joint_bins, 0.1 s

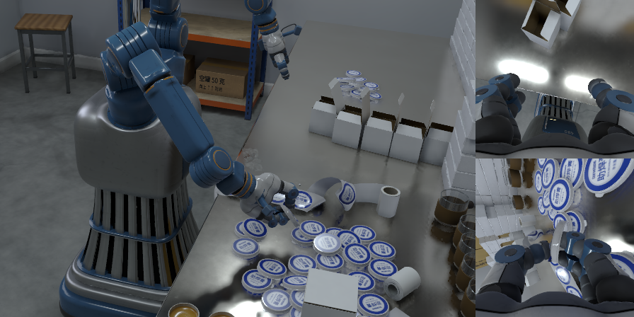R joints 56 40 16 84 49 41 63, 545 -469 93, 72 40 -57, -50 -27 -82, 5, tips 0 -14 109, 14 12 114, -14 15 110. L joints -90 39 -81 122 13 34 110, 430 87 228, 40 11 -91, 27 -96 1, 90, tips 0 57 116, 15 -55 117, -15 -56 118. Torso joints 68. Camera 639 -1519 803, -17 85 -49, 97 23 6

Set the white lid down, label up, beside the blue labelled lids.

128 133 127 123 128 129 128 0 128 128 128 128 128 128 128 128 128 128 128 128 128 128 128 128 200 128 128 128 128 128 128 128 128 128 128
